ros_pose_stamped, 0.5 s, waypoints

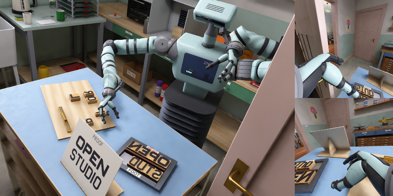R 560 -238 76, 30 75 -59, 93 -36 0, 39, tips 13 4 105, 12 74 106, 5 37 62. L 458 120 413, 52 -51 -69, -76 -64 -10, 81, tips 13 10 103, 18 -89 104, 3 -89 105. Base. Camera 1283 205 771, -78 -31 -55, -45 88 15
right_pose: {position: {x: 0.5597, y: -0.2381, z: 0.0763}, orientation: {x: -0.735, y: -0.503, z: -0.376, w: 0.255}}
right_gripper: {position: 0.0389}
right_thumb: {thumb_x: 0.0127, thumb_y: 0.0040, thumb_z: 0.1046}
right_index: {index_x: 0.0124, index_y: 0.0744, index_z: 0.1057}
right_middle: {middle_x: 0.0054, middle_y: 0.0366, middle_z: 0.0622}
left_pose: {position: {x: 0.4581, y: 0.1197, z: 0.4126}, orientation: {x: 0.823, y: -0.407, z: 0.375, w: 0.125}}
left_gripper: {position: 0.0806}
left_thumb: {thumb_x: 0.0126, thumb_y: 0.0103, thumb_z: 0.1033}
left_index: {index_x: 0.0178, index_y: -0.0890, index_z: 0.1043}
left_middle: {middle_x: 0.0034, middle_y: -0.0895, middle_z: 0.1053}
base: {forward: 0.0000, left: 0.0000, turn_left: 0.000}

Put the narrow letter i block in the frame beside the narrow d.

right_pose: {position: {x: 0.4797, y: -0.3691, z: 0.0600}, orientation: {x: -0.783, y: -0.424, z: -0.400, w: 0.217}}
right_gripper: {position: 0.0390}
right_thumb: {thumb_x: 0.0127, thumb_y: 0.0039, thumb_z: 0.1046}
right_index: {index_x: 0.0124, index_y: 0.0743, index_z: 0.1057}
right_middle: {middle_x: 0.0055, middle_y: 0.0366, middle_z: 0.0624}
left_pose: {position: {x: 0.4584, y: 0.1195, z: 0.4125}, orientation: {x: 0.824, y: -0.406, z: 0.375, w: 0.126}}
base: {forward: 0.0000, left: 0.0001, turn_left: 0.000}
